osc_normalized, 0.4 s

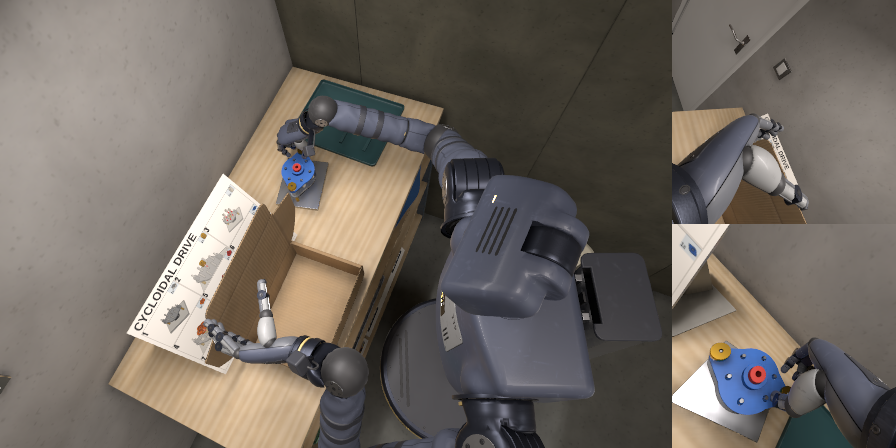R 489 -510 106, 0 0 -100, 99 -16 0, 18, tips 15 24 124, 15 70 125, 6 43 74, -10 40 66, -22 39 59. L 493 7 447, 54 -84 -5, -80 -53 27, 96, tips 15 12 123, 21 -106 124, 4 -106 125, -13 -107 122, -28 -104 102. Base. Camera 232 179 1198, 11 -39 -91, -99 -3 -11

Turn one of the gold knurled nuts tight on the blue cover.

[-0.123, -0.104, 0.001, 0.000, 0.000, 0.000, 0.62, 0.000, 0.000, 0.000, 0.000, 0.000, 0.000, 0.000, 0.000, 0.000, 0.000, 0.000, 0.000, 0.000, 0.000, 0.000, 0.000, 0.000, 0.000, 0.000, 0.000, 0.000, -1.00, 0.000, 0.000, 0.000, 0.000, 0.000, 0.000, 0.000, 0.000, 0.000, 0.000, 0.000, 0.000, 0.000, 0.000, 0.000, 0.000, 0.000, 0.000]
